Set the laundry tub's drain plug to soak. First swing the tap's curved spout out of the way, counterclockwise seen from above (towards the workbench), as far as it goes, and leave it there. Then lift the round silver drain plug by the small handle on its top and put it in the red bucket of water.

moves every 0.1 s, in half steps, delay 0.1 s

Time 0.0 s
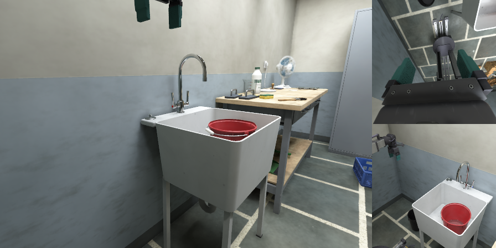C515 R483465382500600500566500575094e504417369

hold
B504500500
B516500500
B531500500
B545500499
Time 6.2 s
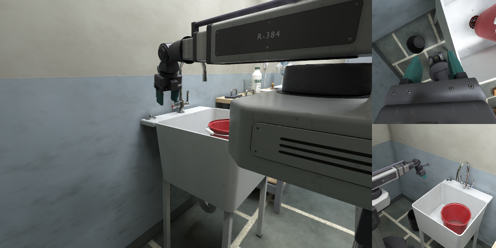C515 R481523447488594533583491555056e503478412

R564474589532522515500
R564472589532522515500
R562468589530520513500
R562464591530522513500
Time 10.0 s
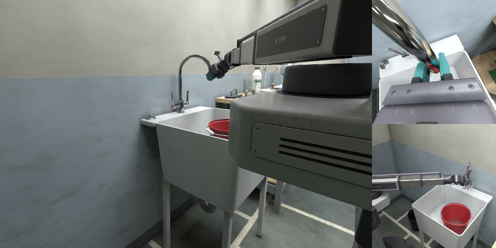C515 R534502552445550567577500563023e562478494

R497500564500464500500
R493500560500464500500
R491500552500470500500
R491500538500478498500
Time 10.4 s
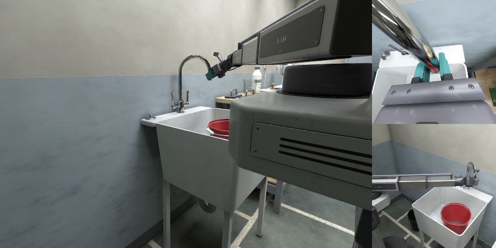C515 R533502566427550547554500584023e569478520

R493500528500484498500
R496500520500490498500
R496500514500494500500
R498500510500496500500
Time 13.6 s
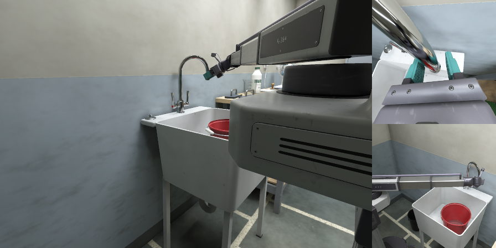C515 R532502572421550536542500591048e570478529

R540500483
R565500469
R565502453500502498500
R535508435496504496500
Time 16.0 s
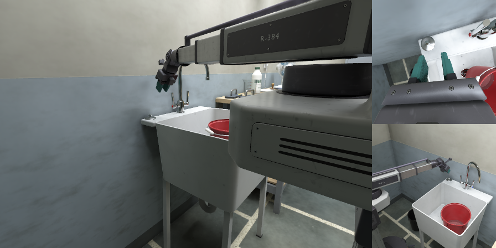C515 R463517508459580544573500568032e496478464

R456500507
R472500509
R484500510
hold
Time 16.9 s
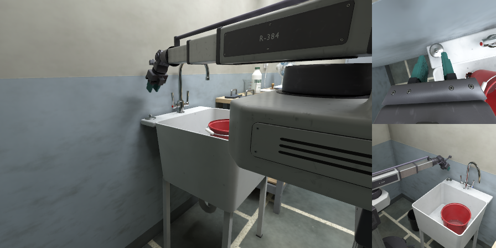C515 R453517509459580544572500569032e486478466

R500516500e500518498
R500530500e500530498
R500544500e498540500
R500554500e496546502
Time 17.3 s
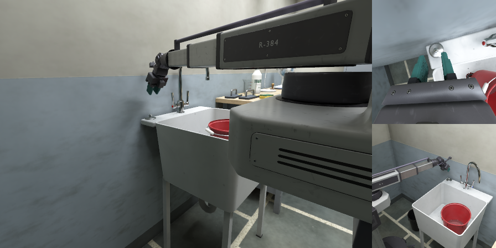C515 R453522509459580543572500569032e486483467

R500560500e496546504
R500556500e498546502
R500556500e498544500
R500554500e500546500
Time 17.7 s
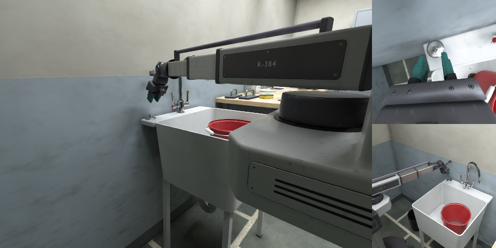C515 R453532509460581543572500569032e486491467

R500554500e500546500
R500556500e500546500
R500554500e500546500
R500554500e500546500
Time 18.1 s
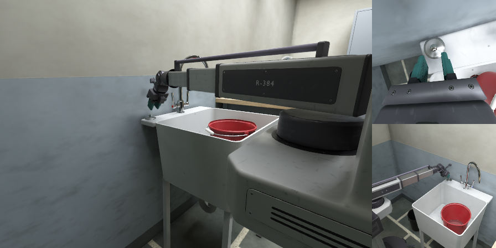C515 R453543509460581543572500569032e485503467

R500554500e500544500
R500554500e500546500
R500548500e502546498
R500536500e504540494
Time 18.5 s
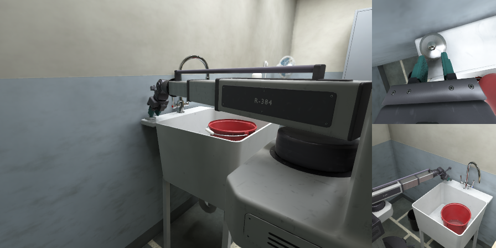C515 R453553509459581543572500569032e486513467

R500520500e502522496
hold
hold
R494488506510500508500
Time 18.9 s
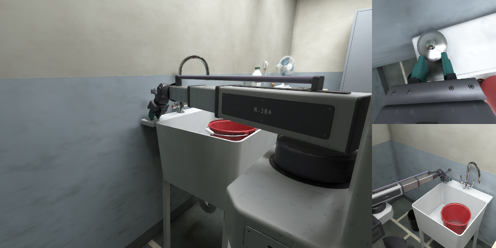C515 R453555509458580544572500569032e486516466

R486474514520500516500
R478476524516500514500
R471490529
R471502529498500500500
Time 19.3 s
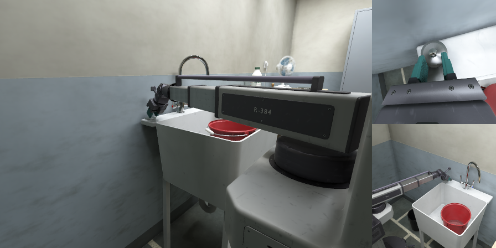C515 R449551512452572551572500569032e486516466

R480506520496500496500
R490504510
hold
hold
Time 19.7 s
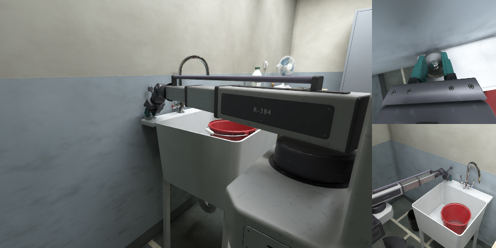C515 R445552516453573550572499569032e482516471

R500500500500500500468
hold
hold
hold
hold
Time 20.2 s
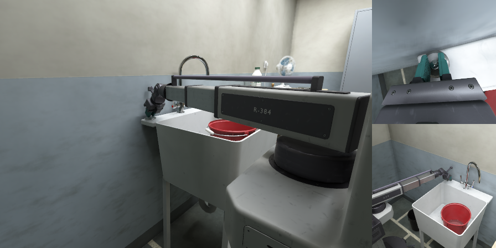C515 R445552516453573550572499569020e482516471

hold
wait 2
R500496500
R500482500e500482500
R500466500e500466500
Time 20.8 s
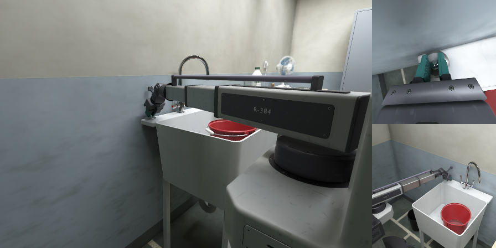C515 R445551516453573550572499569019e482516471

R500458500e500458500
R500462500e500462500
R500476500e500476500
hold
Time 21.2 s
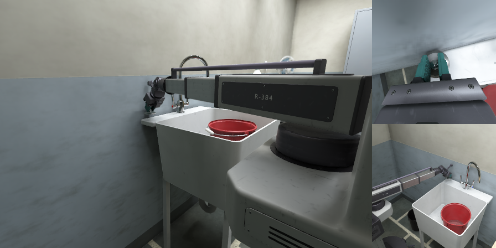C515 R445544516453573549572499569019e482508471

hold
R502502498
R512500490
R528500481
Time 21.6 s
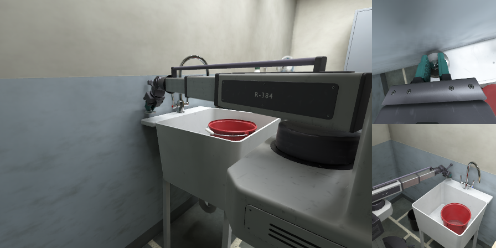C515 R446543515453573550572499569019e483507470

R555500471
R579500466
R599500470
R606500482
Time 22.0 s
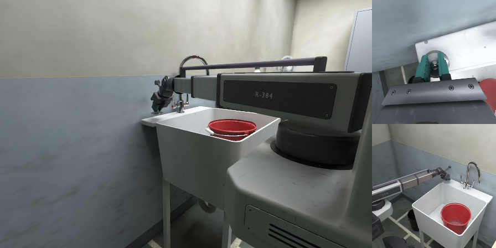C515 R462543509453573550572500569019e497507463

R610502492
R612506498496502498500
R614514504492502492500
R614522508486500486500
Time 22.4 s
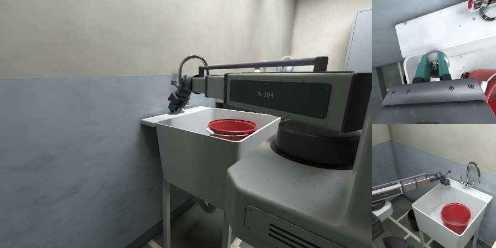C515 R482544508454575548573500569019e512507461

R612526510482500482500
R614530512478500480500
R614530514476500478500
R614530518474500476500
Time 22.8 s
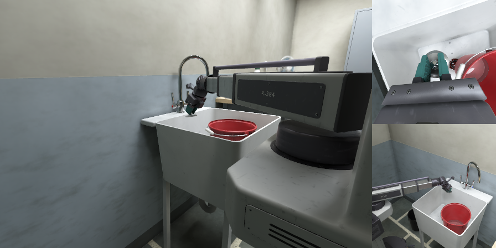C515 R506549510464585538572500569019e528507466

R614526518474502476500
R614524520473502473500
R616520522473500473500
R614516524474500476500
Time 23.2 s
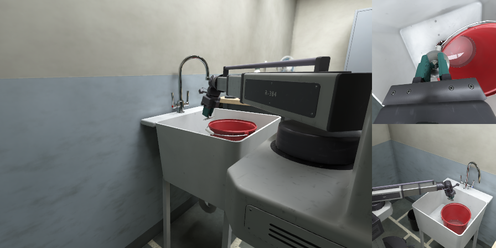C515 R530554514480596521572500569019e542507477

R614510524476500478500
R610508524478500478500
R594504524484500482500
R578502521488500488500
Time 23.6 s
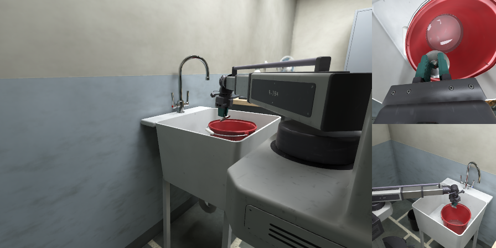C515 R553556518495600505572500569019e556507490

R556500515492500492500
R534500511
R518500504498502496500
hold
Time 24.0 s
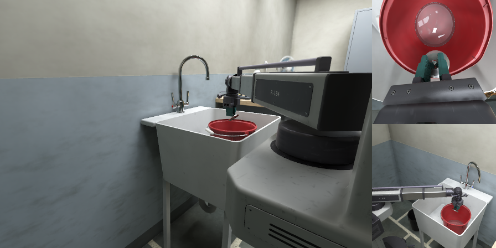C515 R564556521499600501572500569019e564507496

hold
hold
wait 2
R500508500e500508500
R500518500e500520500
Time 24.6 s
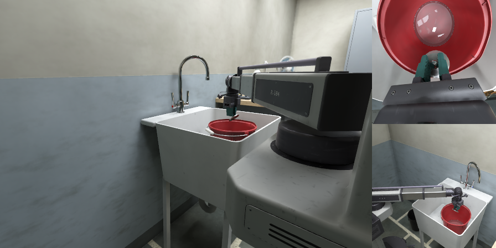C515 R564556521500600500573500569019e564507496

R500532500e500532500
R500544500e500540500
R500554500e500546500
R500558500e500546500
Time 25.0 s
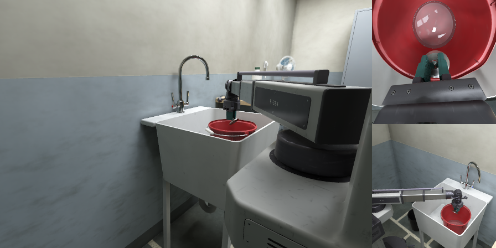C515 R564563521500600500573500569019e564513496

R500558500e500546500
R500560500e500546500
R500556500e500544500
R500558500e500546500
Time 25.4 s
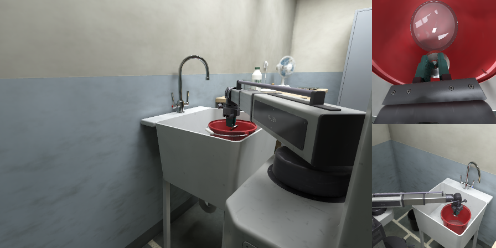C515 R564575521500600500573500569019e564526496

R500558500e500546500
R498558500e500544500
R498558500e500546500
R500556500e500544500
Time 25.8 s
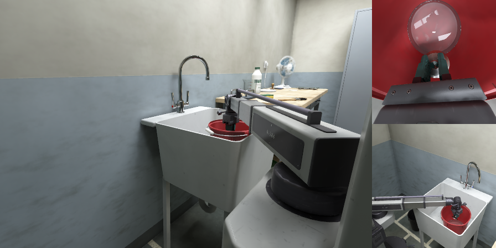C515 R564583521500600500573500569019e564533496

R500556500e502546500
R500550500e502546500
R500538500e500538500
R500522500e502522500
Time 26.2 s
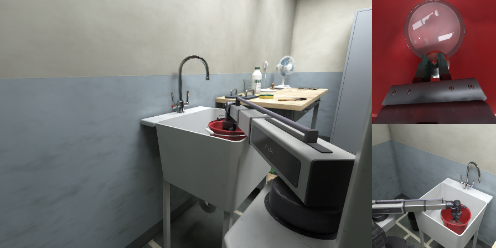C515 R564593521500600500573500569019e564543496

hold
R500498500
hold
hold
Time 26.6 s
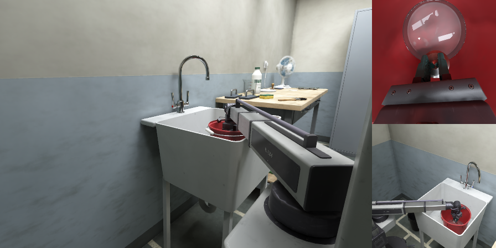C515 R564595521500600500573500569019e564546496

R500500500500500500540
hold
hold
hold
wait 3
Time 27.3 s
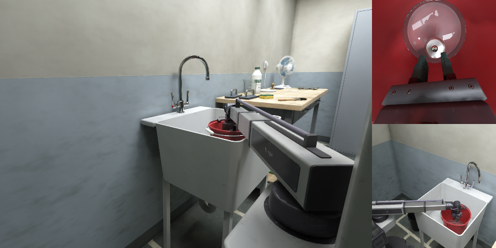C515 R564595521500600500573500569039e564546496

hold
hold
hold
hold
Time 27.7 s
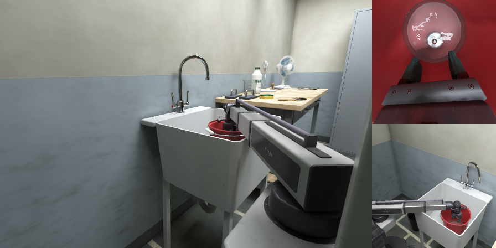C515 R564595521500600500573500569059e564546496

hold
hold
hold
R500494500e502494500
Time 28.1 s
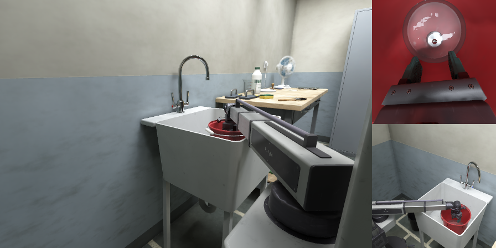C515 R564595521500600500573500569059e564546496

R500482500e502482500
R500466500e502466500
R500454500e500458500
R500442500e500454500
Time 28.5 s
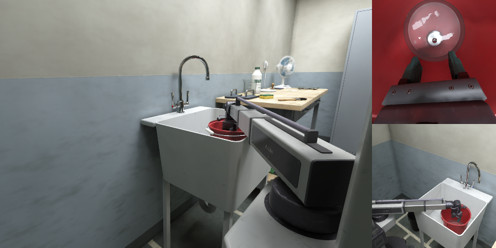C515 R564591521500600500573500569059e564542496

R500440500e500454500
R500440500e500454500
R500442500e500454500
R500442500e500454500
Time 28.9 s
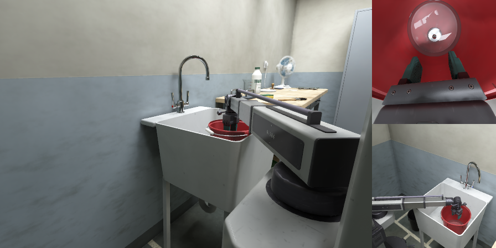C515 R564580521500600500573500569059e564530496

R500442500e500454500
R500442500e500454500
R500440500e500456500
R500442500e500454500
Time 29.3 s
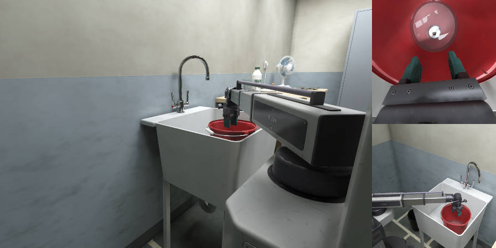C515 R564570521500600500573500569059e564520496

R500446500e500456500
R500454500e500454500
R500470500e500470500
hold
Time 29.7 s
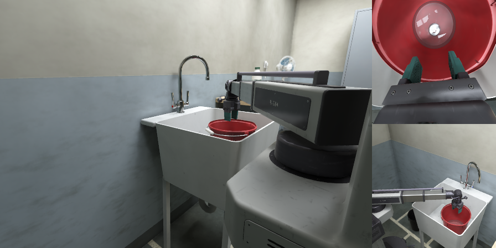C515 R564561521500600500573500569059e564512496

hold
hold
hold
hold
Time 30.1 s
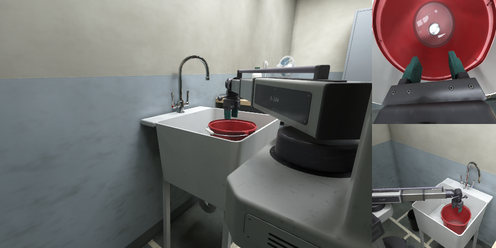C515 R564560521500600500573500569059e564511496

hold
hold
hold
hold
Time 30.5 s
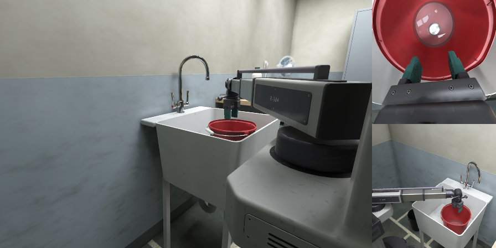C515 R564560521500600500573500569059e564511496

hold
hold
hold
hold
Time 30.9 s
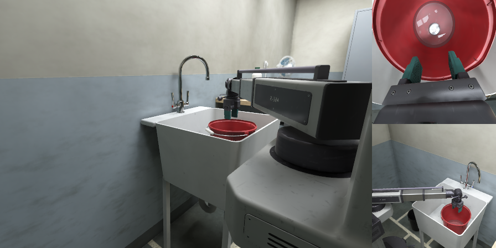C515 R564560521500600500573500569059e564511496

done
